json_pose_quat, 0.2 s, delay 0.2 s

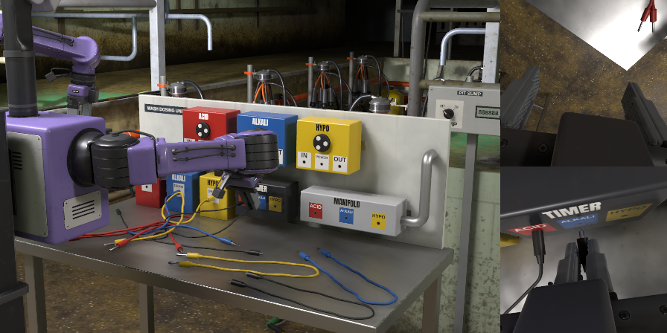R 632 -227 82, 57 0 -82, 0 -100 0, 11. L 441 232 282, -6 13 -99, -91 -42 0, 94. Base. Camera -996 -1213 610, 83 51 -22, 52 -85 0
{"right": {"position": [0.632, -0.227, 0.082], "rotation": [0.002, 0.954, 0.001, 0.301], "gripper": 0.011}, "left": {"position": [0.441, 0.232, 0.282], "rotation": [0.037, -0.841, 0.536, 0.060], "gripper": 0.094}, "base": [0.000, 0.000, 0.000]}

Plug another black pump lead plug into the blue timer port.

{"right": {"position": [0.646, -0.228, 0.081], "rotation": [0.002, 0.954, 0.000, 0.300], "gripper": 0.000}}
